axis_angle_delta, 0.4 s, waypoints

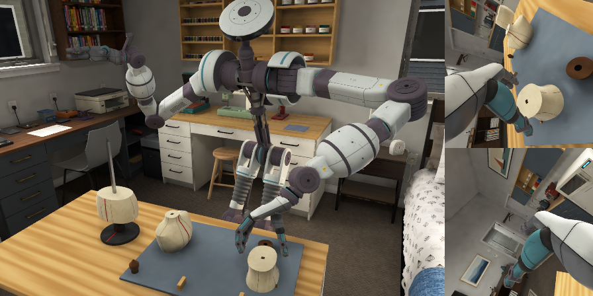R 603 -450 673, 87 49 6, 49 -87 2, 119, tips 21 -14 152, 30 130 154, 6 130 155. L 627 422 111, 47 25 -85, -46 89 0, 113, tips 22 9 153, 30 -125 155, 6 -125 155. Camera 1344 821 754, -74 -57 -35, -60 80 -2

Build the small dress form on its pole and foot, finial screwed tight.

right position: 0.0 0.0 0.0; thumb: 0.0 0.0 0.0; index: 0.0 0.0 0.0; middle: 0.0 0.0 0.0
left position: 0.0 0.0 -4.5; rotation: -0.12 0.00 -0.99 0.5; gripper: 10.4; thumb: 0.0 -0.5 0.0; index: 0.0 0.5 0.0; middle: 0.0 0.4 0.0
